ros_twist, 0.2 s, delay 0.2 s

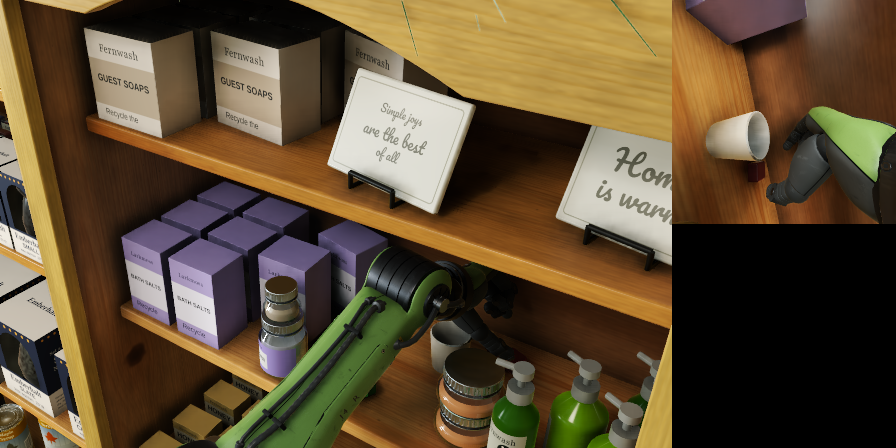R 811 -389 57, 35 -57 -74, 92 38 14, 35, tips 15 12 124, 15 81 125, 6 43 74, -10 40 66. Camera 97 -580 617, 74 45 -50, 52 -85 0

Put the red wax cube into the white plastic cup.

twist: {linear: {x: 0.008, y: -0.027, z: -0.065}, angular: {x: -0.19, y: 0.24, z: 0.19}}
gripper: {position: 0.031}
thumb: {thumb_x: 0.001, thumb_y: 0.024, thumb_z: 0.000}
index: {index_x: 0.000, index_y: -0.022, index_z: 0.000}
middle: {middle_x: 0.000, middle_y: 0.000, middle_z: 0.000}
ring: {ring_x: 0.000, ring_y: 0.000, ring_z: 0.000}
